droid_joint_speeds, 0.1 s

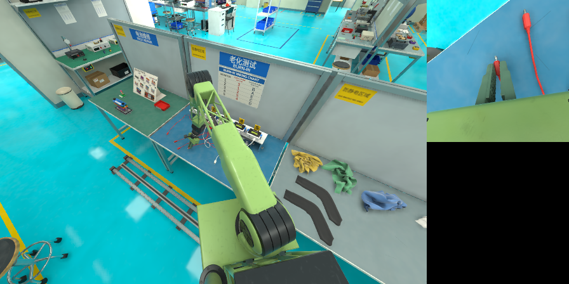R joints -11 76 94 -121 -34 18, 798 268 28, -23 44 -87, 89 46 0, 10. Torso joints 974. Base. Head -10 52. Camera 14 182 1088, 61 -11 -79, -17 -99 0

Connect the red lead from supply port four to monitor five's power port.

[0.02, -0.26, 0.19, 0.50, 0.08, 0.23, 1.00, 0.000, 0.000, 0.000, 0.00, 0.00, 0.00]
